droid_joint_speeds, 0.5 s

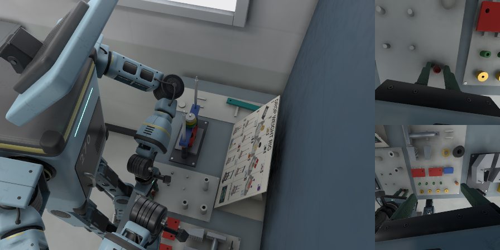R joints 83 62 -76 132 86 -95 68, 320 -260 254, 0 0 -100, 0 -100 0, 110. L joints 69 10 -111 108 46 -77 90, 256 -20 16, 14 -5 -99, -34 -94 0, 31. Torso joints 519. Base. Camera 432 -503 1182, -5 58 -81, 100 9 1

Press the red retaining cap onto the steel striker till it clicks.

[0.00, 0.00, 0.00, 0.00, 0.00, 0.00, 0.00, 0.00, 0.02, 0.01, 0.02, 0.05, 0.01, -0.03, 0.01, 1.00, 0.000, 0.000, 0.000, 0.000]
